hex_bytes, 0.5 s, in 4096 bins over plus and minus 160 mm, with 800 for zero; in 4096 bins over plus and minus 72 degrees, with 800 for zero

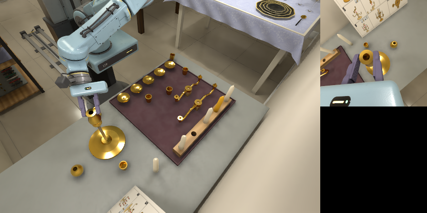R -223 456 295, 20 56 -80, -97 -1 -25, 31. Camera 684, 2 82 58, 100 -2 0

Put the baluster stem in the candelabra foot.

5528019CD800800800FFF
